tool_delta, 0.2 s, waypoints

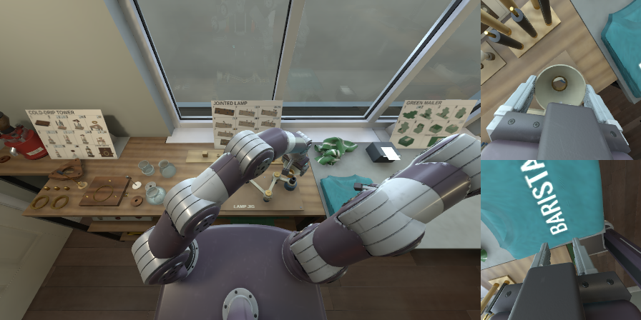R 517 672 237, 0 100 0, -15 0 -99, 44. L 249 630 414, 20 96 19, 67 1 -74, 89. Base. Head 0 54. Camera 823, 0 81 58, 100 0 0

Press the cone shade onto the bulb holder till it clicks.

R500500500 L512518512499501505490 B500500500
